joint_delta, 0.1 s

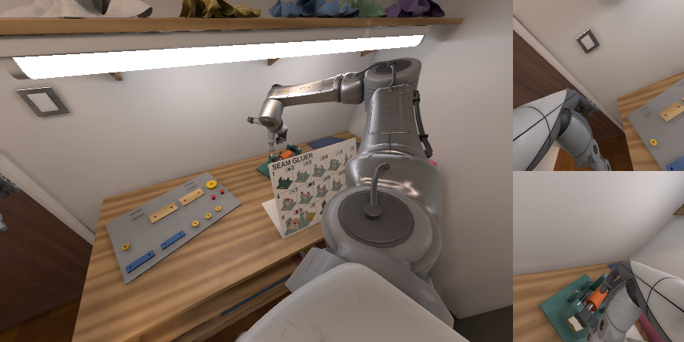R joints 75 93 -89 91 -116 72 -84, 560 -613 191, 1 0 -100, 30 -95 1, 30, tips 14 18 124, 16 82 124, 6 47 81, -11 43 72. L joints 75 57 -53 123 61 -95 77, 635 150 361, 0 0 -100, -100 0 0, 104, tips 9 10 133, 25 -112 135, 6 -113 135, -11 -113 131. Torso joints 747. Base. Head -44 41. Camera 116 -61 654, 54 -52 -66, -70 -72 0

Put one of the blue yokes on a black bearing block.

R519484493575478512528491t501508498i500497499m500500500r501500500 L501500501500501499500500 T499 B500500500
